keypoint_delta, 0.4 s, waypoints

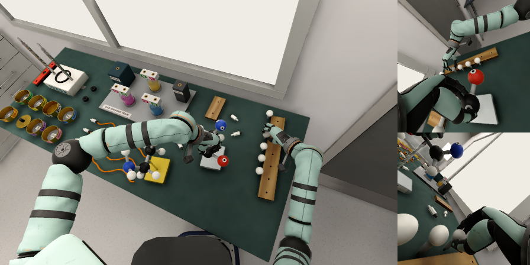R 171 793 390, -26 85 46, -43 -53 73, 19, tips 13 21 105, 18 52 105, 4 54 105. L -54 698 291, -17 98 -8, -92 -19 -33, 31, tips 13 -17 104, 18 -60 105, 3 -60 105. Base. Camera 850, -11 88 46, 99 13 0

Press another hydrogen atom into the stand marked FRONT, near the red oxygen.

R491467497535502504540524480t501513497i499491498m500496499 L500500500514503505486498495t501489498i499507499m501504499 B500500500
